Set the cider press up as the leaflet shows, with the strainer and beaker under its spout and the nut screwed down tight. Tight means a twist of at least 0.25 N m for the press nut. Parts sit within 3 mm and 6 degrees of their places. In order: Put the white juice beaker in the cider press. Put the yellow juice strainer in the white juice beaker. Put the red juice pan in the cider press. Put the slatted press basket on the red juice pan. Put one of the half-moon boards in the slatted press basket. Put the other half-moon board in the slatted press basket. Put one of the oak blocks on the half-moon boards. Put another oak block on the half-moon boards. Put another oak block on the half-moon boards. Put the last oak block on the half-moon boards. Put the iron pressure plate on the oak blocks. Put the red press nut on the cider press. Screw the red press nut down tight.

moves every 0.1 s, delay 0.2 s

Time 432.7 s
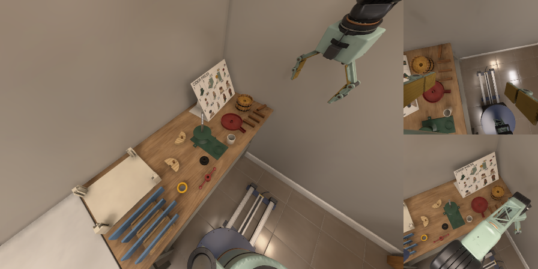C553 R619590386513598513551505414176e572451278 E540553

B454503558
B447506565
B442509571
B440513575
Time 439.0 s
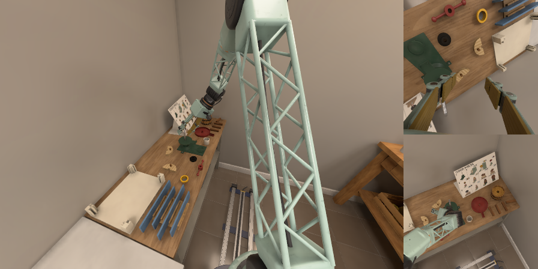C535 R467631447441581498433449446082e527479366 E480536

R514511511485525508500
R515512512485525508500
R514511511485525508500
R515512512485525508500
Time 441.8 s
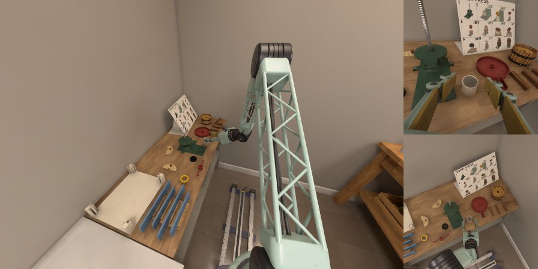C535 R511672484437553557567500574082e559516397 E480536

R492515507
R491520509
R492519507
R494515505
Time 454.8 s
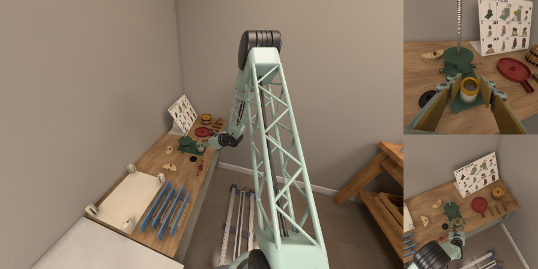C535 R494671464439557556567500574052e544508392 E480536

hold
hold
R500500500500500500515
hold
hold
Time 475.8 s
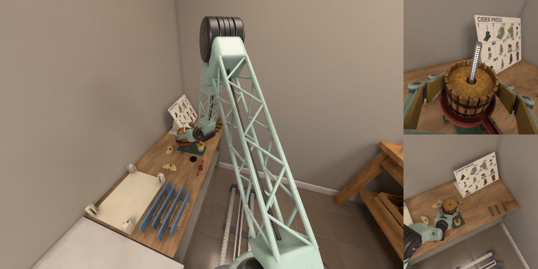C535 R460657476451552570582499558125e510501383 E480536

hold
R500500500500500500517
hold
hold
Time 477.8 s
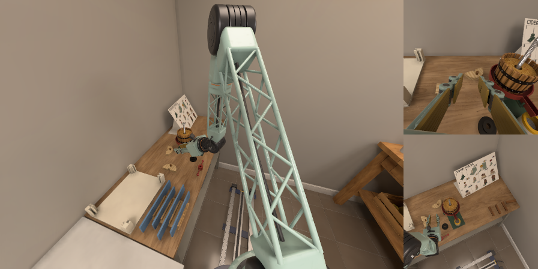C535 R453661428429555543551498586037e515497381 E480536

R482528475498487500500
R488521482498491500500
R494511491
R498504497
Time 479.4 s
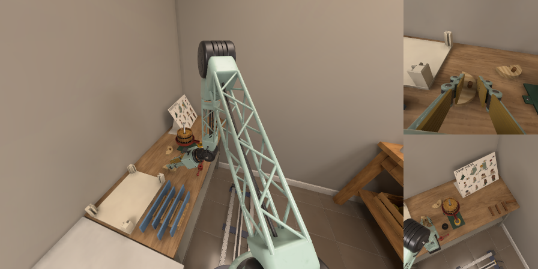C535 R441681418422557525531500595037e508515393 E480536

hold
hold
hold
hold
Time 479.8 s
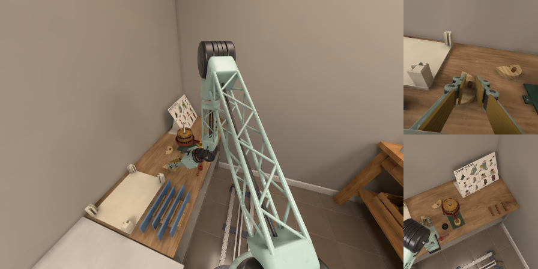C535 R441681418422557525531500595020e508515393 E480536

hold
hold
hold
R501490501
R502479504
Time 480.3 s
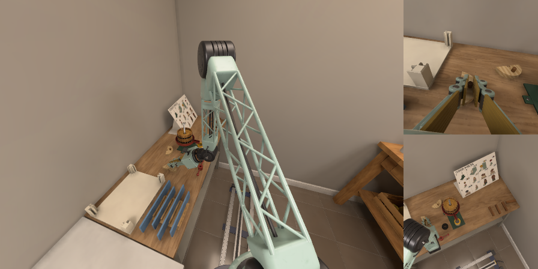C535 R441681418422557525531500595012e508515393 E480536

R506473514
R509471526499500500500
R512468534
R513465536
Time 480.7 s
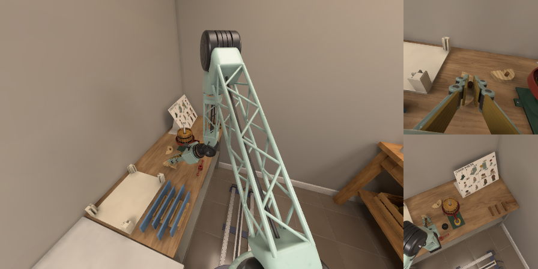C535 R443671424422558525531501595012e513505387 E480536

R513463536500500501500
R512460534500501501500
R511458532500501501500
R510457531500501501500
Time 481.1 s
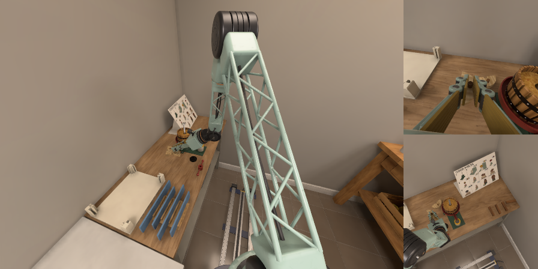C535 R448657438422558524530502595012e519497382 E480536

R511457530499501501500
R511457529
R510456529499500501500
R510457530
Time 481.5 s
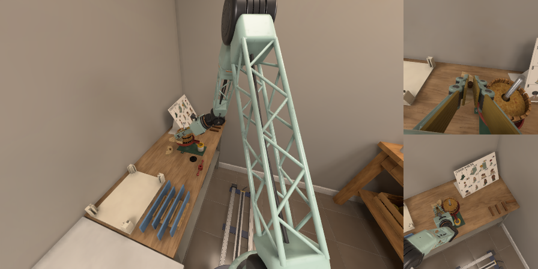C535 R453638451422558523531504595012e526488374 E480536

R511458532500500502500
R511460533500501502500
R512464536499501502500
R514470538
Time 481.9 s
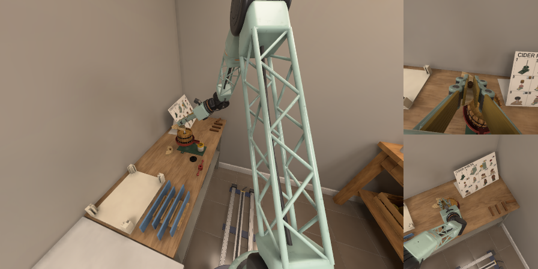C535 R458617466421558521530507595012e532482369 E480536

R515489542500500502500
R514511542500501502500
R511532535
R508543524501502503500
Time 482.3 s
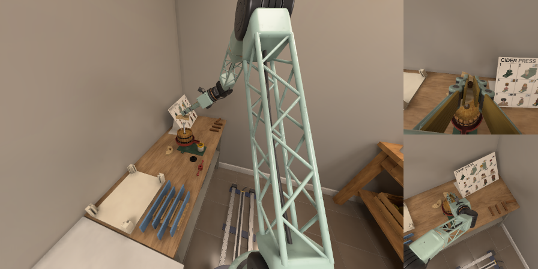C535 R464612484421559518529509595012e536488376 E480536

R504548513501502502500
R501547502
R497534491
R495520485
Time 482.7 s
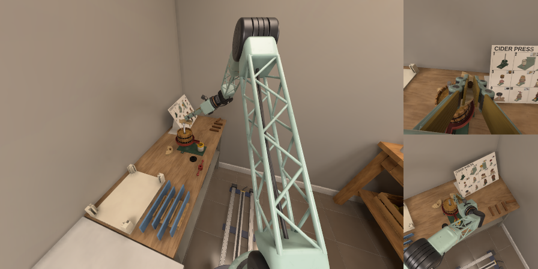C535 R467629490419557518529511595012e537500386 E480536

R496508488
hold
hold
R500500500
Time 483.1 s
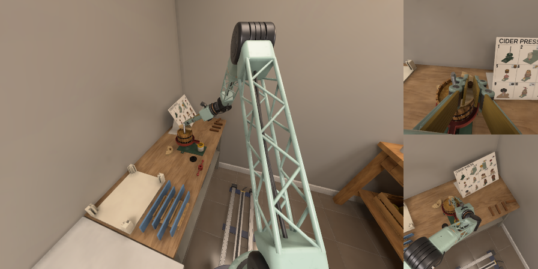C535 R465636486420556521531509595012e536502388 E480536

hold
R499501498
R498502496
R498503496
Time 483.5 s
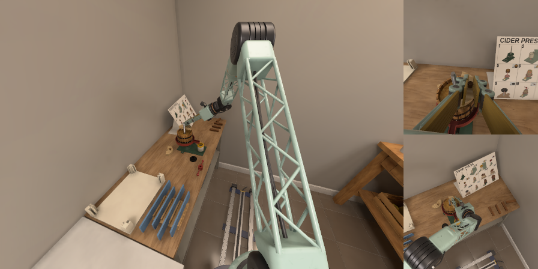C535 R465636486420557519530510595012e536503388 E480536

R499503496499499500500
R500503498
R500504500
R500504500
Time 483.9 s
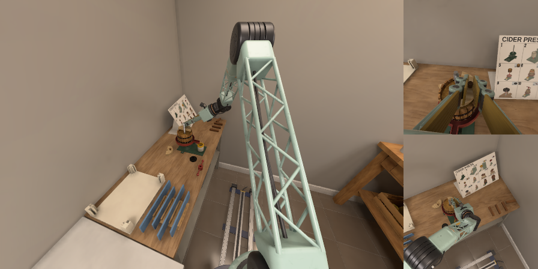C535 R465638484420557518529510595012e536503389 E480536

R500504500
R500503500502501499500
R500504499504501499500
R499505498505500498500
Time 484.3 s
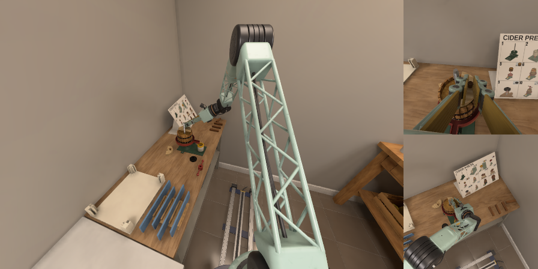C535 R465640485420557519529509595012e536504389 E480536

R499506498506500498500
R499508498504500498500
R500509499502500498500
R500507499
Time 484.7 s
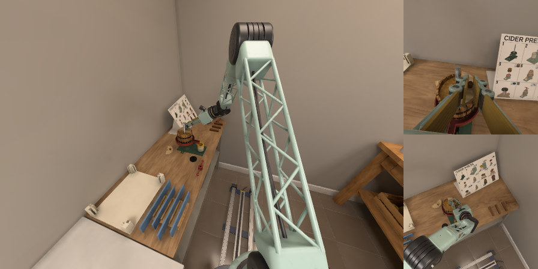C535 R464642484421557524530502595012e535503389 E480536

hold
hold
hold
R500501500501500500510
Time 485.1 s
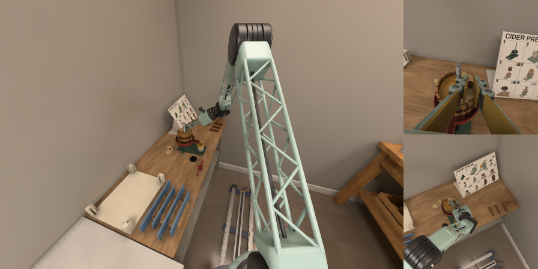C535 R464644484422558524530500595012e534503389 E480536

R500501500501500500507
hold
hold
R503497498
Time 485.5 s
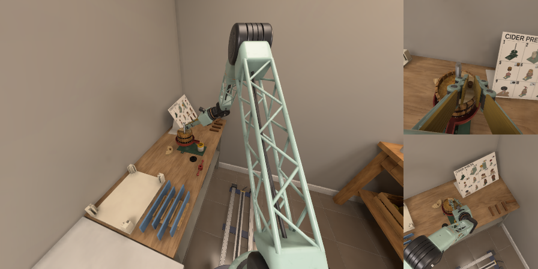C535 R465644484422558525530500595021e534503389 E480536

R510491496
R516480492500498500518
R518470488499494499500
R513464486499487497500
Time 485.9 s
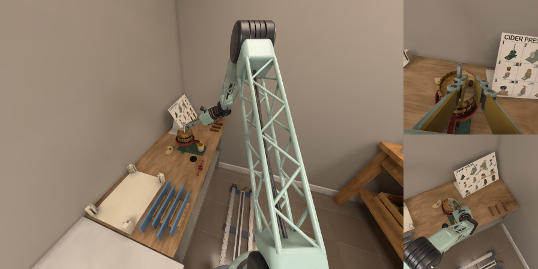C535 R468640482422557524529499596020e537500386 E480536

R506460485498478495500
R501461485498473493500
R498463485499471492500
R495465485500470492500
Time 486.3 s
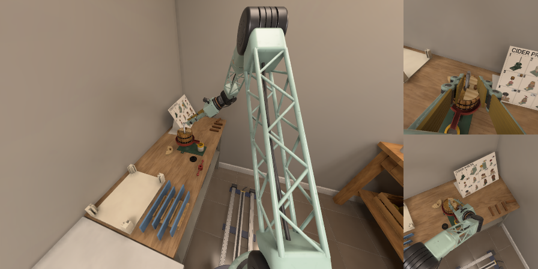C535 R472623475423563503502499600038e539494382 E480536

R494469486500469493500
R491472485500469493500
R488475484501469494500
R484481483502469494500
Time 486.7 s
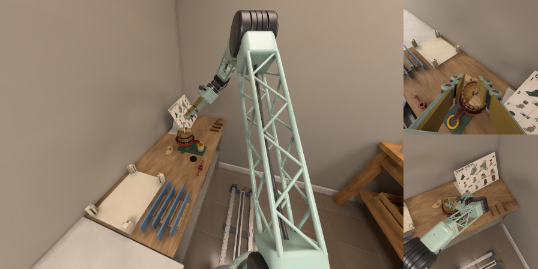C535 R470610470434572476465499594038e534497383 E480536

R481490484503470494500
R478499484504470495500
R477509487504470495500
R479516490504470496500
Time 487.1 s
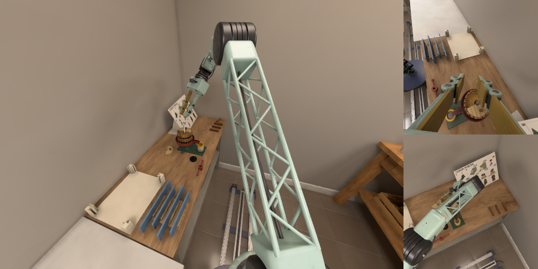C535 R462603462460580455424499565038e517504388 E480536

R480521492505470496500
R483522494506470497500
R483523496507470497500
R485524497508470498500
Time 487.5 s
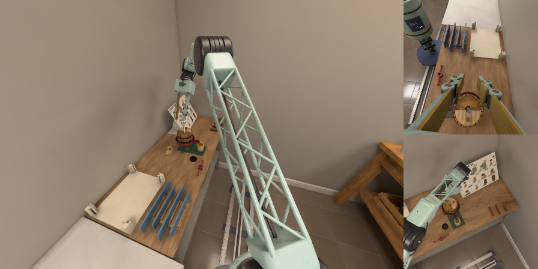C535 R454611458486586451403499526038e501513390 E480536

R486524497508470499500
R487524499508471500500
R487525500509471500500
R488525500509471501500
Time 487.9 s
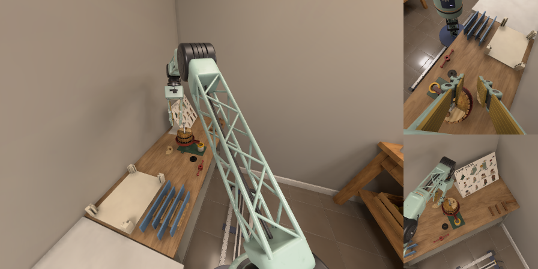C535 R449620457505590457401499487038e490516388 E480536

R488525500509471503500
R489526502509471504500
R488526502508470504500
R488527502508471505500
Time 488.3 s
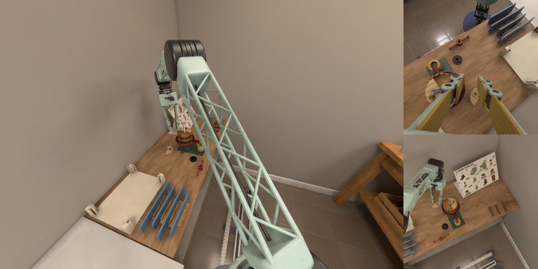C535 R443633458518595474419499441038e479513381 E480536

R488528503507471506500
R489528503507471507500
R488530503506471508500
R489532503504471508500
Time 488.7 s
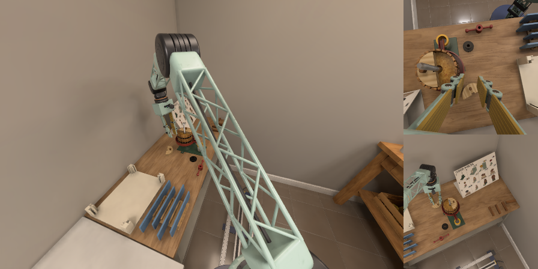C535 R438645459518598490452500412038e475509376 E480536

R489534504503471509500
R488537505503472509500
R488539505502473509500
R488538505501476508500
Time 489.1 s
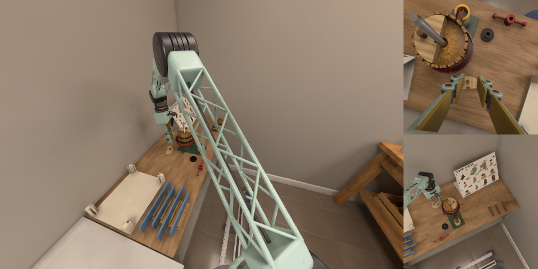C535 R434658460511599498490499401038e474509376 E480536

R491532505501483507500
R494520503501489505500
R497510502
hold
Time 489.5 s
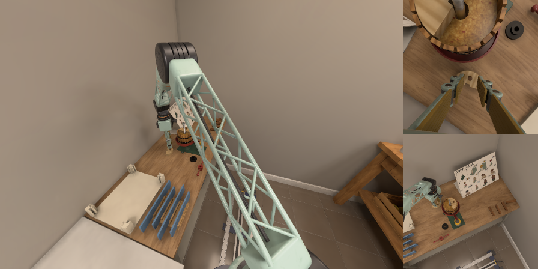C535 R429674462501600500523500403038e474516380 E480536

R500500500500500501500
R500500500
hold
R500503500
